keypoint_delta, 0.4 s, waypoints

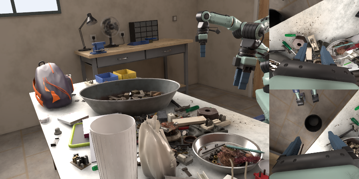R 409 241 1424, 0 100 0, -28 0 -96, 94. L 423 303 928, -19 98 -2, -5 -3 -100, 47. Camera 494, -2 29 96, 100 8 0

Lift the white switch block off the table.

L369577562469487487440485486
